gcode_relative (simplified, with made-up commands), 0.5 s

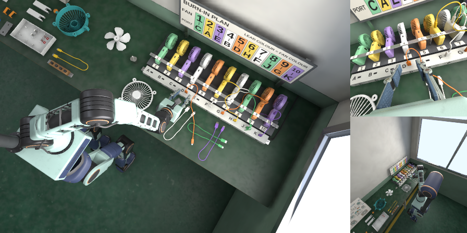R 505 -344 75, 77 -1 -64, 0 -100 1, 49. Base. Camera 200 -506 1232, 16 12 -98, 52 -85 -1

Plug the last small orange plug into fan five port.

G91 G1 X-102.4 Y-44.1 Z29.9 A9.4 B20.7 C2.0 S48.9
